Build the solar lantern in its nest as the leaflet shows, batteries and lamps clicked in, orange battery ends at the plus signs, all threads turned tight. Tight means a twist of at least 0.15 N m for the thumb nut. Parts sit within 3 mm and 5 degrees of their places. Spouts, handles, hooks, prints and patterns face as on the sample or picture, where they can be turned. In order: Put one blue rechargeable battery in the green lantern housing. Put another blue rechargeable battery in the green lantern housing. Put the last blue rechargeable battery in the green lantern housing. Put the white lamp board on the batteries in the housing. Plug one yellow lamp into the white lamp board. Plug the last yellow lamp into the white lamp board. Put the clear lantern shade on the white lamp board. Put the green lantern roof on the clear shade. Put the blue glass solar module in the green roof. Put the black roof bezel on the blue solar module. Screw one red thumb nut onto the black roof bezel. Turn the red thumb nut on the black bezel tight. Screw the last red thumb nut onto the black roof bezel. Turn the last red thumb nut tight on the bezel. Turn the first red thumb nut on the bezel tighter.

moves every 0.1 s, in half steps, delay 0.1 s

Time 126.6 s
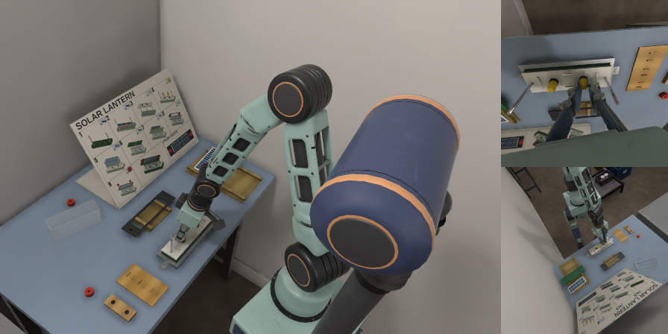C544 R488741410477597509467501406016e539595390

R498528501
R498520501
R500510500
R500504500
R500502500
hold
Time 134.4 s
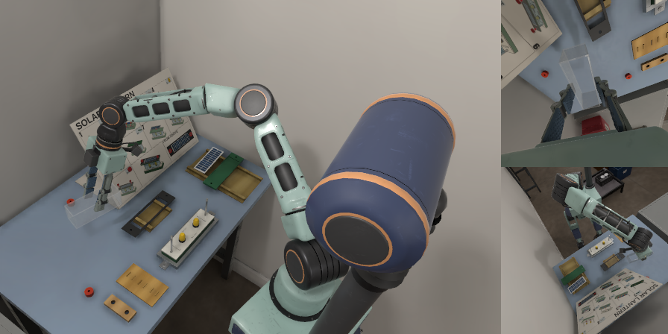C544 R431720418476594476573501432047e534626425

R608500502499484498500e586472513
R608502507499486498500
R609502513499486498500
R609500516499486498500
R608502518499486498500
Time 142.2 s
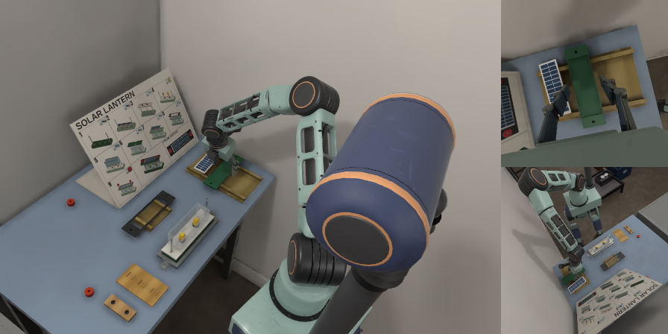C544 R516746490519592534587500451071e559624430

R500518500
R500508500
hold
hold
R500500500
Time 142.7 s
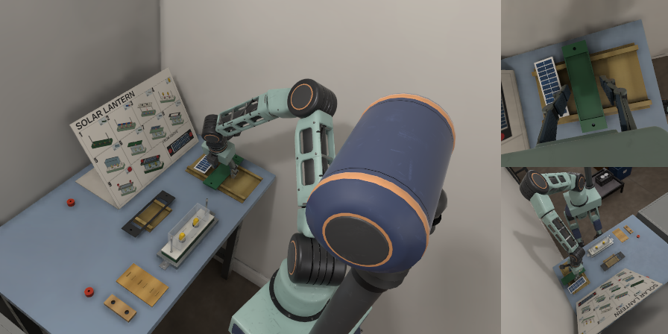C544 R516749490519592534587500451071e559627432

R500500500500500500478
hold
hold
hold
hold
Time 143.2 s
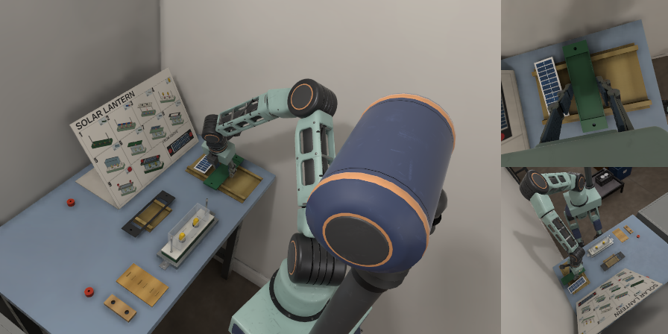C544 R516749490519592534587500451055e559627432

hold
R500500500500500500492
hold
R500498500
R500488500
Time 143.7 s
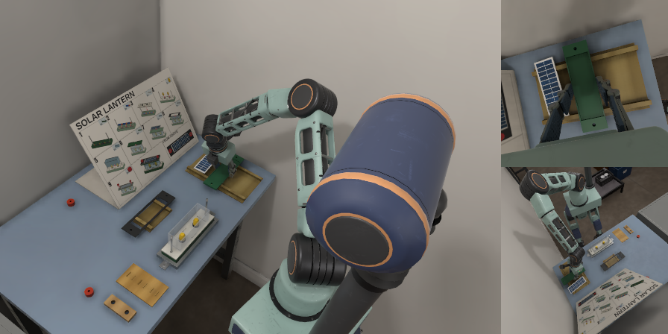C544 R516749490518592534587500451054e559626432

R499472498
R500444496
R498420492
R495406480e517448462
R495402464499502498500e518444455
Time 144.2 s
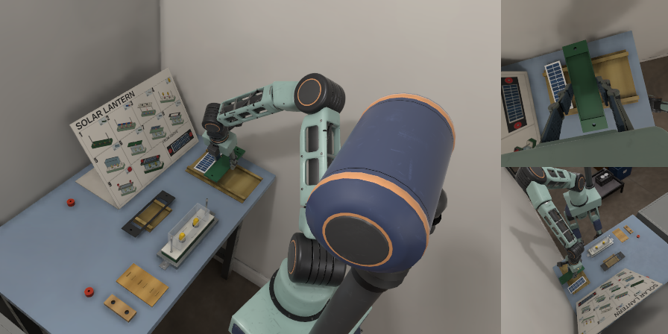C544 R515735489518592534587501451054e561620427

R493412444
R487428426
R486450411
R485468398
R484486393
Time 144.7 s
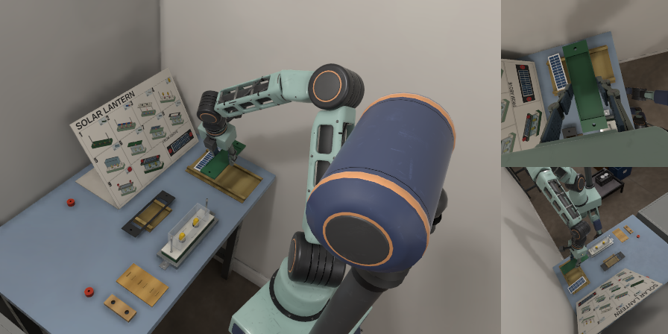C544 R513716470519592534587500451054e563603412

R483496392497502499500e490470455
R483500392
R483502392
R482502390
R482502390498502501500
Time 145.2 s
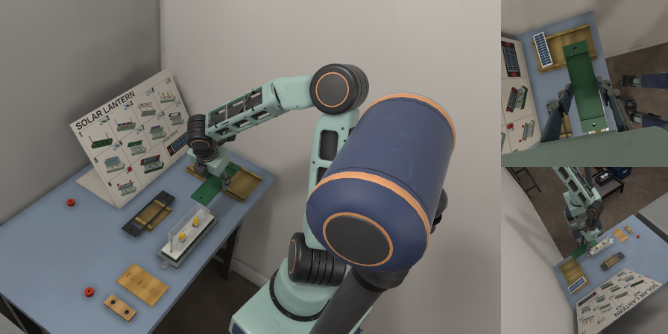C544 R509715440520592534587500450054e559594397

R483504392
R483506394e481490472
R485510410
R488514431
R493514456
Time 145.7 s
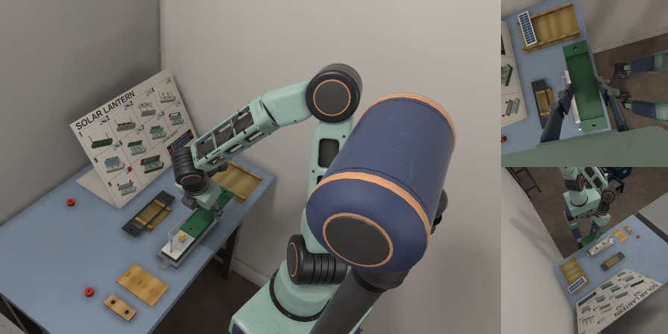C544 R505716414520592534586500450054e554590387

R496512477
R497508490
R498504497
hold
hold
hold
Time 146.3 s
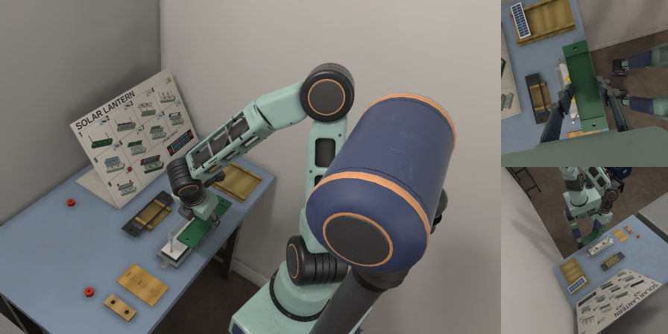C544 R504718409519592533586500449054e551591388

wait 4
R492502507
R484502512
R472504519
R463504524
R460508523
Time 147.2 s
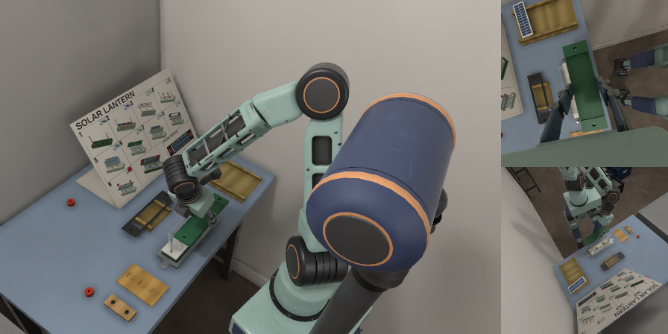C544 R499719412520592533586500449054e548594394

R465510520
R474514515
R485516511
R496514505
R498512501498500501500
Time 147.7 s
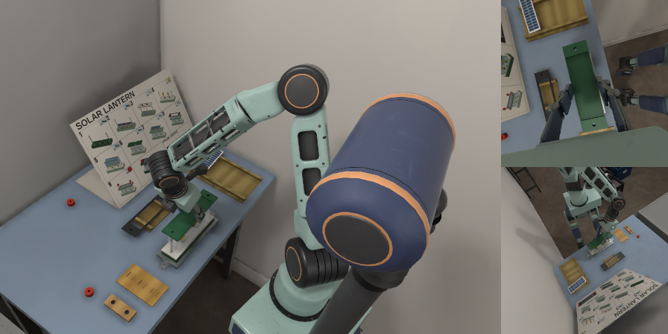C544 R492723417520592533586500449054e543598400

R499510498
R500510500
R502512499e497508511
R500512500
R500512500
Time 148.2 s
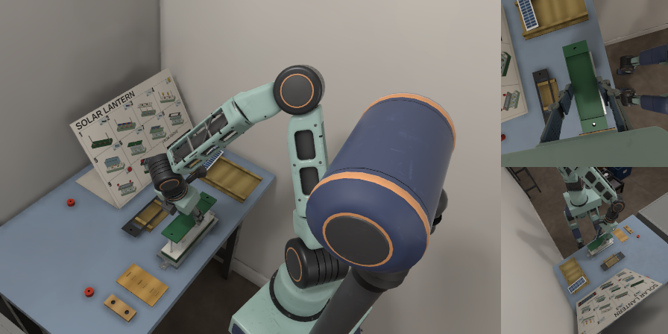C544 R492725416519593532586500449054e542600402

R500510500
R500510500
R500512500
hold
hold
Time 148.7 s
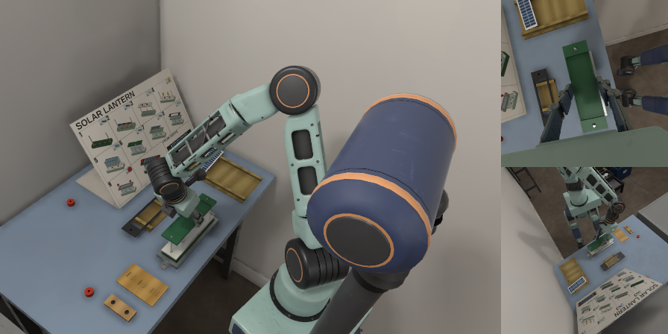C544 R492727416520592533586500449054e540601403

R500504500
R500500500
R500498500
hold
hold
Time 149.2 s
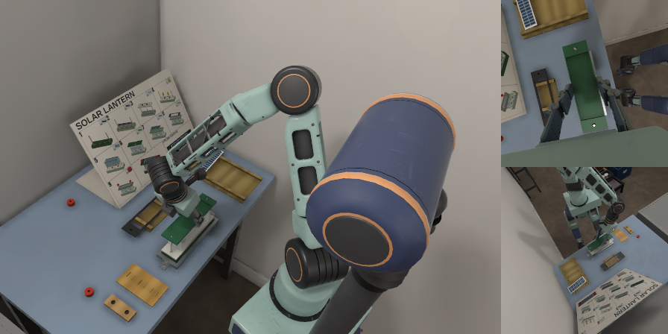C544 R492727416519593532586500449054e541601402

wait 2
R499502498
R496504498
R496506498
R500504500
R500504500
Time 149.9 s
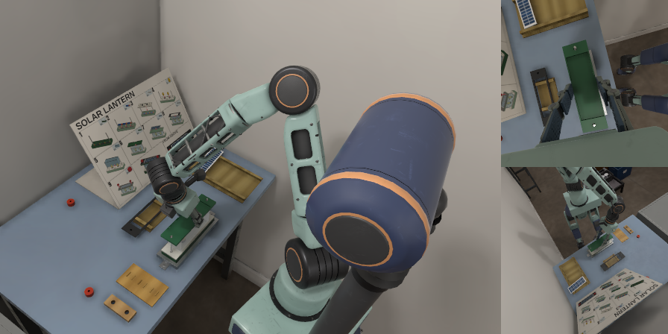C544 R492728416520593532586499449054e540601403

R500506500
hold
hold
hold
R500504500
R500508500
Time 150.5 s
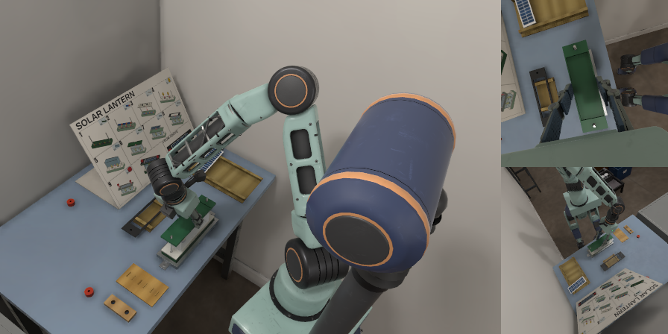C544 R492729416519593532586500449054e540602403

R500510500
R500510500
hold
hold
R500504500498500501510
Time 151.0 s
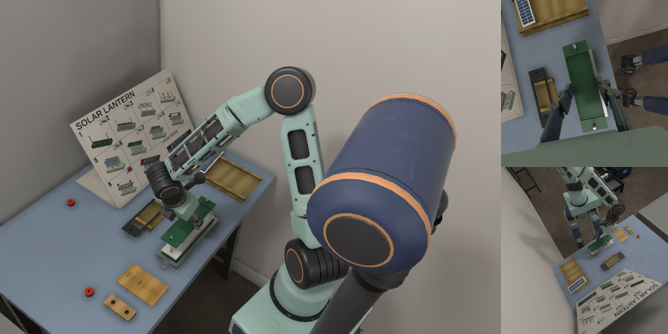C544 R492730416519592533586500449054e538603404

hold
R500504500
hold
R500498500
R500488500
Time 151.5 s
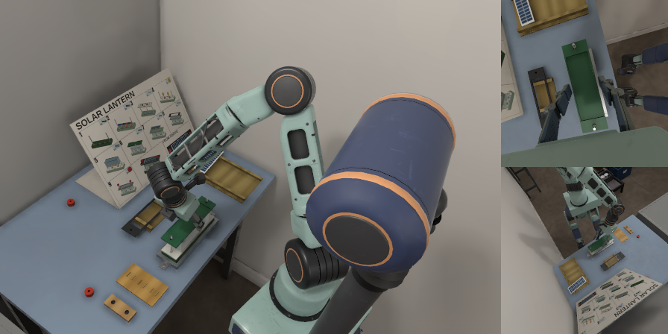C544 R492731416519593533586500449064e538603404

R500472500
R501446506498500501500
R502428520494500501500e552470474
R507434547492500502500e557480487
R509452576492500502500e551492505
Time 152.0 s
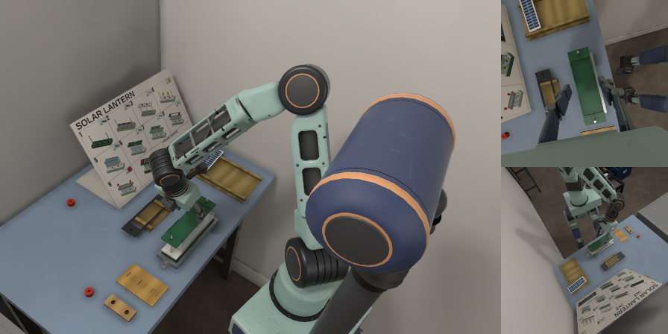C544 R492720418518593531586500449064e546597399

R510476596491498505500e541508527
R510494605491498505500e535520544
R512500609491498505500e532530551
R512502609490498506500
R513502606490498506500
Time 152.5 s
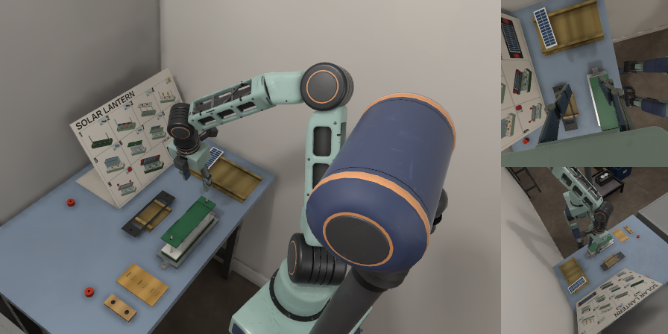C544 R494714443514596523587499451064e557601407

R513500610491498505500
R512500609491498505500
R512500609491498508500
R511502607492498507500
R511502607491498505500e501566553
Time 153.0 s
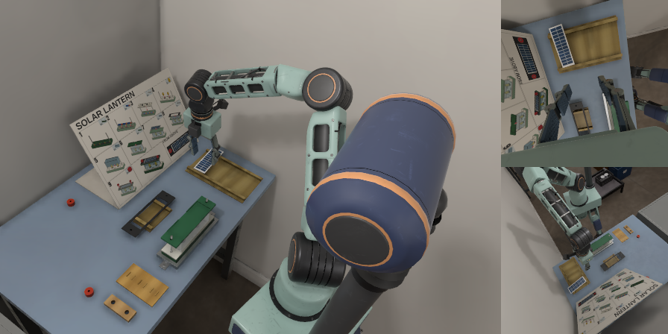C544 R498714475507599511588499452064e563616425

R508504606491498505500e493572552
R509514603492498507500e483574547
R508540581494498506500e479574540
R506568559496500505500e482572536
R501576534498500504500
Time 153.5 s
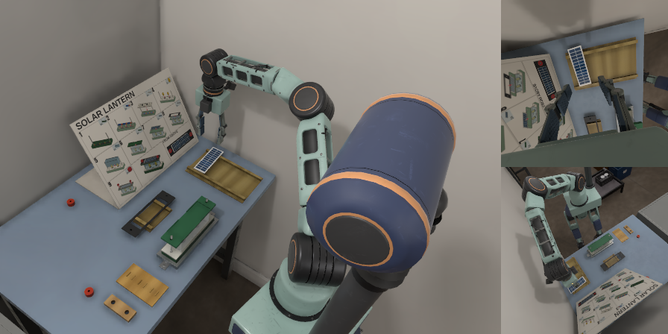C544 R501717499503600502589499454064e559633435

R500566516498500504500
R498546504
R498528501
R499512498
hold
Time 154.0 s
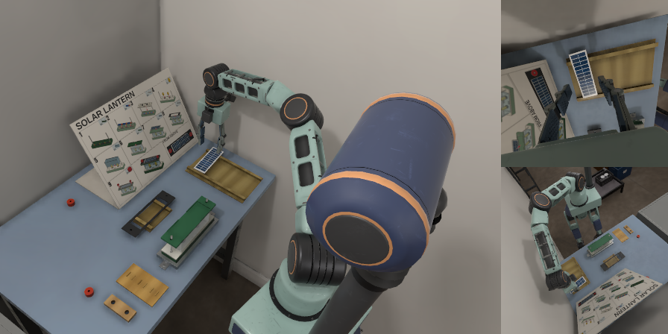C544 R501733504500600500589500454064e558644440

R500500500
hold
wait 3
R500512500
R500524500500498500500
R498542501
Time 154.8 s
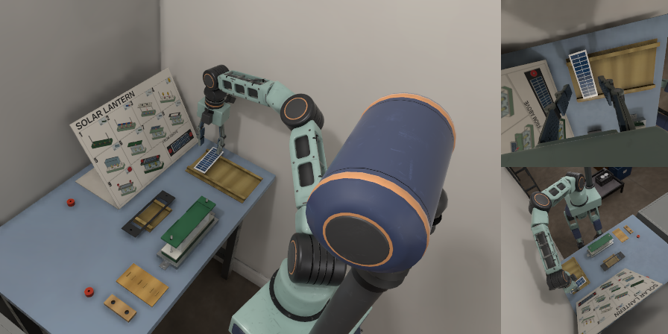C544 R501734504500600500589500454064e558644440

R499554503500498500500
R501552502
R501542502500498500500
R500526500
R500518500
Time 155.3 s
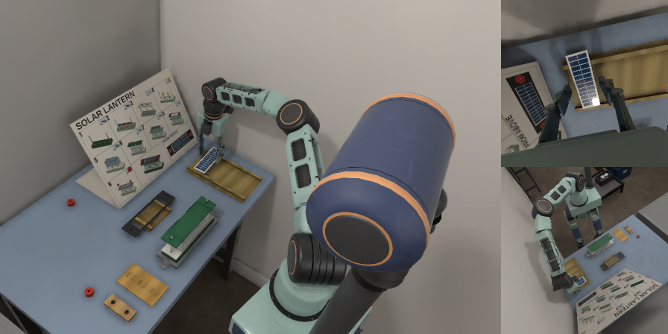C544 R501746504500600500590500456064e556650442

R500508500
hold
R500500500
hold
R500500500500500500478
hold
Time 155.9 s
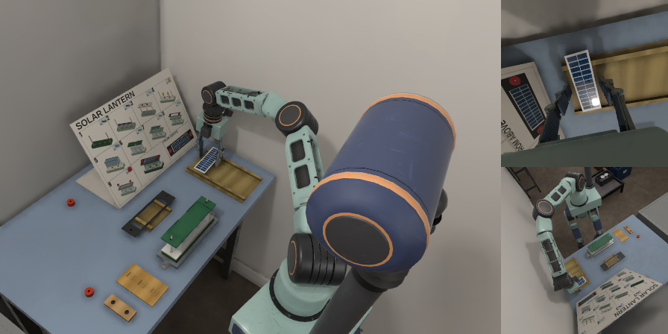C544 R501749504500600500590500456064e556651442

hold
hold
hold
hold
R500500500500500500493
R500500500500500500504
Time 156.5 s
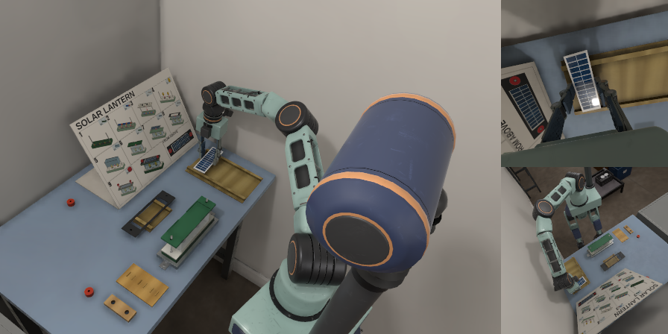C544 R501749504500600500590500456047e556651442

R500498500
R500488500
R500474500e506492499
R501448497
R499424491
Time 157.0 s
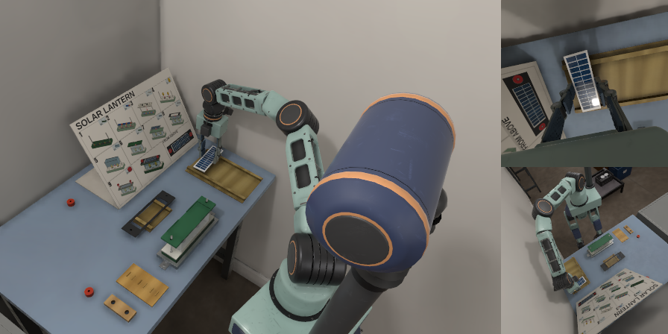C544 R501745504500600500590500456047e557649441

R499408478500502500500
R497406463
R495414443
R494432425497502499500e528434468
R490452411497504499500e528438465
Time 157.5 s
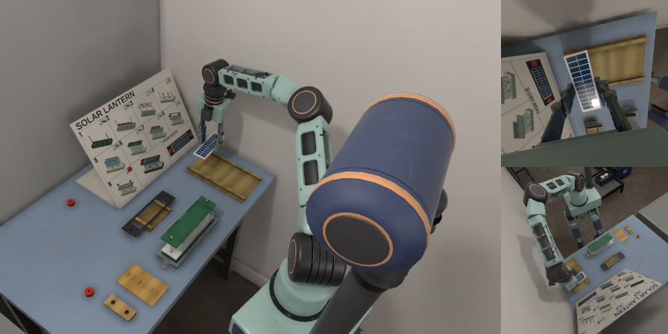C544 R500723496500600501589500455047e561634436

R489472402e526442464
R490486395e522444462
R489496393498502501500e517450462
R489500393498504501500e512454461
R490500395e506458462
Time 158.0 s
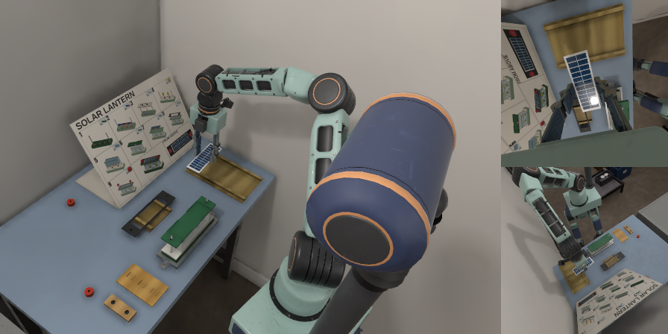C544 R498716469500600501588500453047e568617425

R490500395497502499500
R490500395
R489502393498502501500
R491504392498502501500
R490512399498502501500
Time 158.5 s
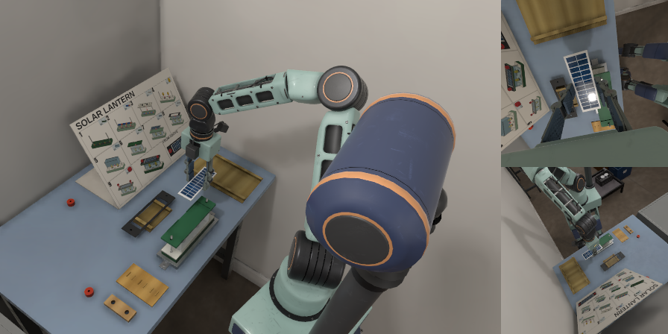C544 R495716437500600501587500451047e567603411

R490522407e483484480
R492532426497502499500
R494538450
R498532476
R499522494
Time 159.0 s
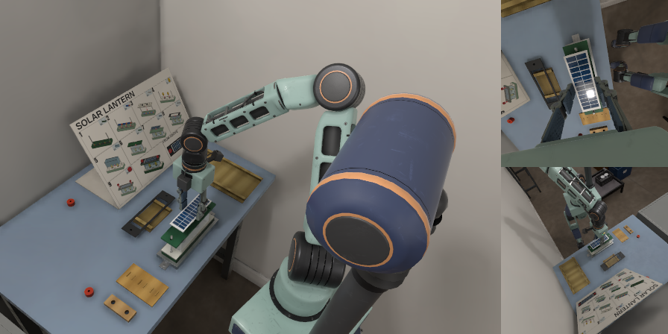C544 R493724417501600500586499450047e562601409

R500512500
hold
hold
hold
hold
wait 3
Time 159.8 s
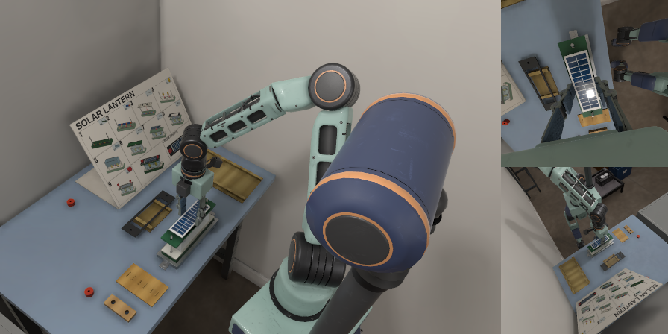C544 R493726417500600499586499450047e561602410

hold
R500504500501500502500
R497506499
R497506499501500502500
R498506501
R500506500
R500506500
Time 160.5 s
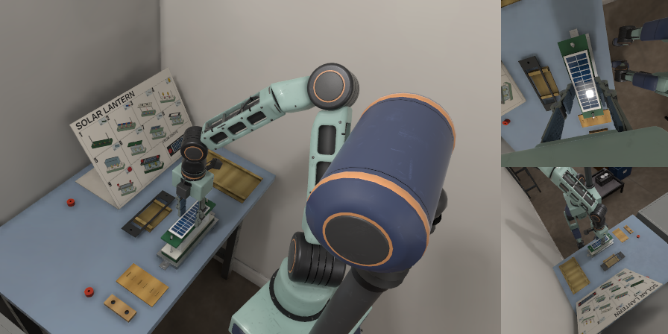C544 R493727417499600500586501450047e561602410

R500506500
R500506500
hold
hold
R500502500500500500525
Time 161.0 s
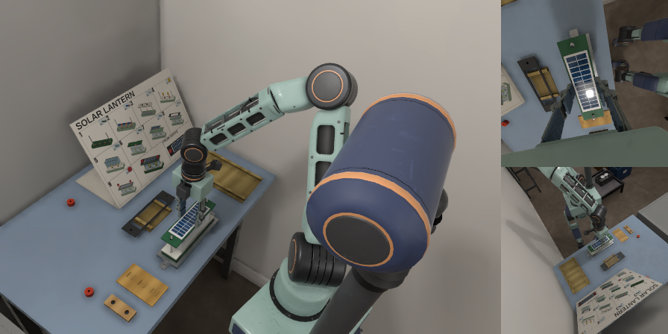C544 R493729417500600500586500450047e560603410

hold
hold
hold
hold
R500500500
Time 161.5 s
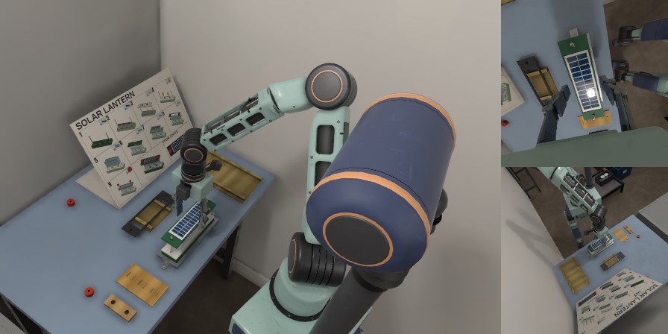C544 R493729417500600500586500450072e560603411

R500494500
R500484500
R491472505503500501500
R477462511505500497500
R456464523510500494500
R431476536517500490500
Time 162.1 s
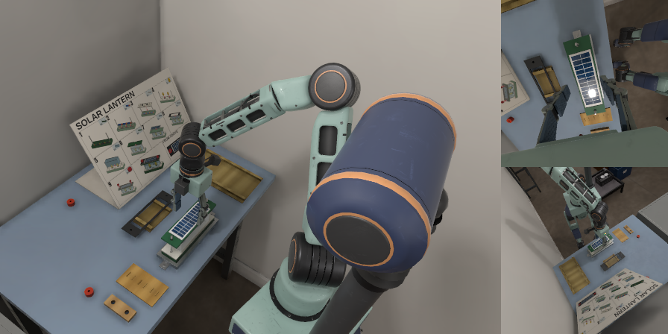C544 R490723418500600502586501450072e560601408

R413488546522500487500e409530518
R408498549524498486500
R412514548526500485500
R418530543524500486500
R436542533522498490500
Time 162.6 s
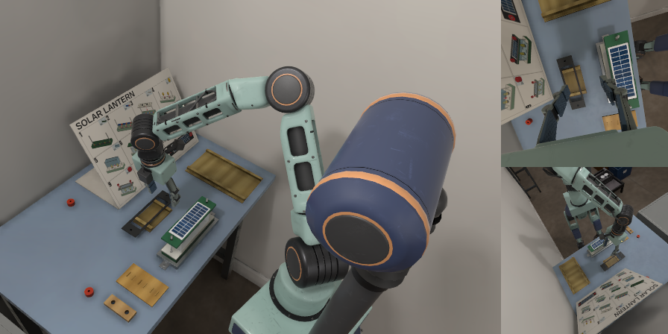C544 R469721430512597521587500450072e537609411

R462550522517498493500
R484544512511500496500
R493530504506500499500
R498516501
hold
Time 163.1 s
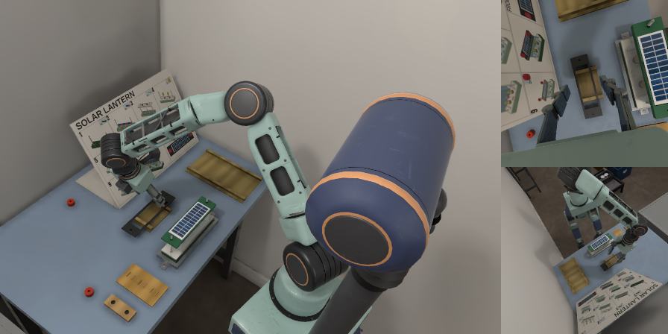C544 R459731435519593532587500450072e520620412

R501504502
hold
hold
hold
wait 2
R500512500
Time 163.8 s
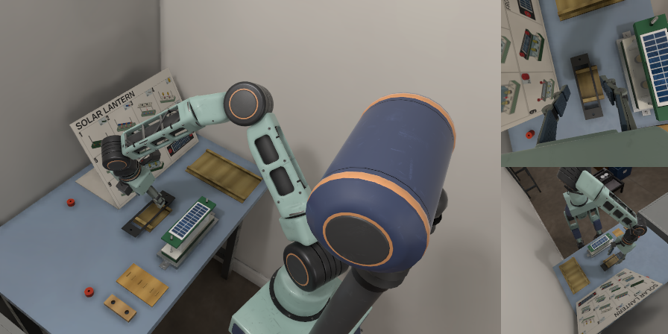C544 R459732435518593533587500450072e520620412

R498524501e494516510
R498544501e487528514
R499556503
R498556501
R497542499
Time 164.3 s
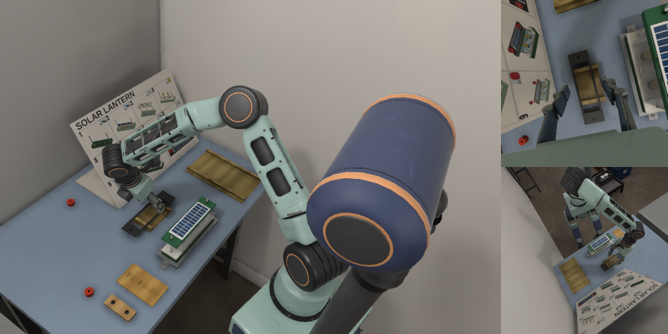C544 R459743436519593532587500450072e516627415

R500528500
R500518500
R500508500
R500502500
hold
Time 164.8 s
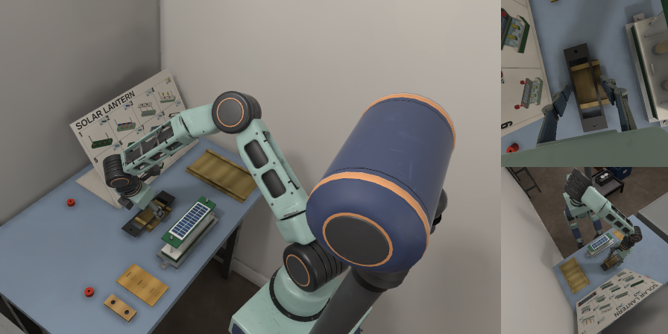C544 R459748436518593532587500450072e515629415

hold
R500500500500500500477
hold
hold
hold
hold
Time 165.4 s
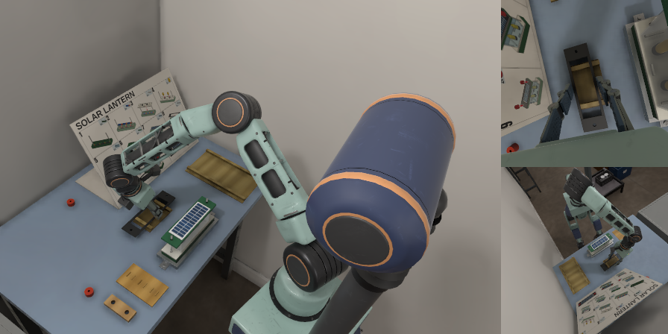C544 R459748436518593533587500450055e515629415

hold
R500500500500500500492
hold
hold
hold
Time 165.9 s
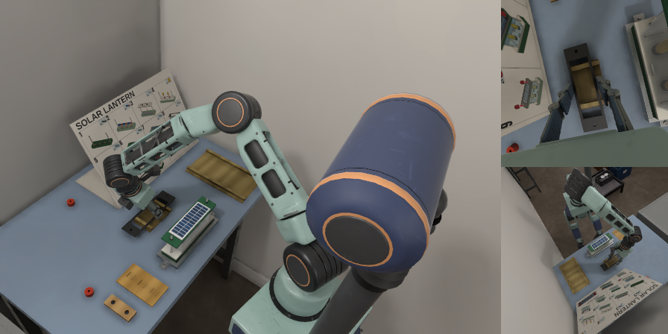C544 R459748436518593533587500450054e515629415

R500494500
R500484500
R502464499
R503440498
R509420495e533456490
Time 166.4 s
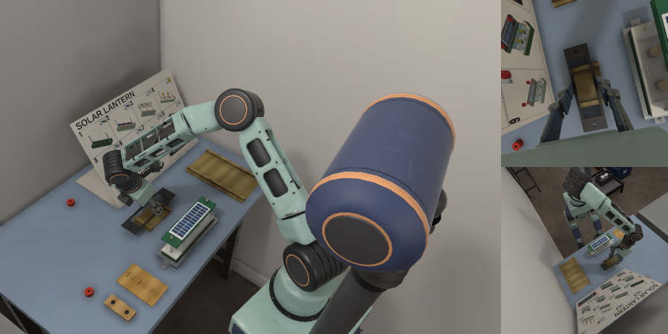C544 R459743435518593533587500450054e516627415

R517406490
R530406485
R545416474
R561432465499502498500
R575450459
